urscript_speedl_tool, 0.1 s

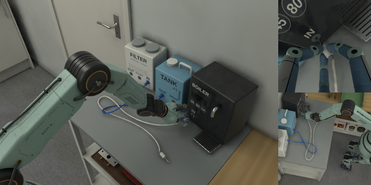R 172 886 766, 71 65 26, -36 66 -66, 10, tips 0 -11 144, 13 7 145, -13 6 145. Camera 943, -3 68 73, 100 4 0

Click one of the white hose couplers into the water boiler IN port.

speedl(in_tool([-0.003, -0.019, 0.026, 0.00, 0.00, 0.00]), a=5)
rq_move(255)
set_thumb([0.000, 0.000, 0.000])
set_index([0.000, 0.000, 0.000])
set_middle([0.000, 0.000, 0.000])
